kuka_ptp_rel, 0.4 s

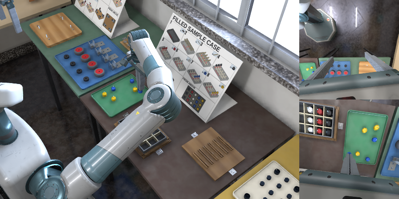R joints 117 13 -103 81 -63 88 -108, 628 -14 61, 0 0 -100, 14 99 0, 2. L joints 14 136 6 98 138 -102 10, 352 505 275, 0 0 -100, 0 100 0, 128. Torso joints 379. Base. Camera -54 -776 1093, 47 49 -74, 71 -70 -1

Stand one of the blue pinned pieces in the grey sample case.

R: PTP_REL {A1 3.50, A2 9.72, A3 -0.87, A4 11.62, A5 0.90, A6 -0.33, A7 1.40}
R: GRIP(0.0)
L: PTP_REL {A1 -0.01, A2 -0.08, A3 -0.05, A4 0.07, A5 -0.06, A6 0.08, A7 0.01}
